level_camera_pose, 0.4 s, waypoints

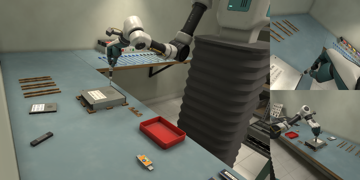R -88 265 914, -7 100 4, -61 -7 79, 3, tips 18 34 124, 15 62 125, 7 44 66, -9 41 58, -20 39 54. Base. Camera 1226, 4 40 92, 100 -9 0
R478566479493600504439493579003t500500500i500500500m500500500r500500500l500500500 B500500500

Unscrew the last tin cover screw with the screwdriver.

R477567480492600497400492506000t500510497i502488496l501500500
